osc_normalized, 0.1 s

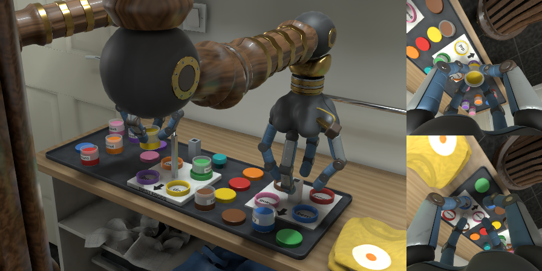R 481 -281 122, 0 0 -100, 0 100 0, 62, tips 0 -41 179, 41 0 179, 0 41 179, -41 0 179. L 446 55 161, 0 0 -100, -99 -16 0, 40, tips 0 30 178, 30 0 178, 0 -29 178, -30 0 178. Base. Camera -342 -539 571, 80 46 -39, 50 -86 1

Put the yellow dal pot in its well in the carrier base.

[0.002, -0.002, -0.001, 0.000, 0.000, 0.000, 0.37, 0.000, 0.000, 0.000, 0.000, 0.000, 0.000, 0.000, 0.000, 0.000, 0.000, 0.000, 0.000, 0.027, -0.114, -0.019, -0.007, 0.001, -0.056, 0.75, 0.000, 0.000, 0.000, 0.000, 0.000, 0.000, 0.000, 0.000, 0.000, 0.000, 0.000, 0.000, 0.000, 0.000, 0.000]
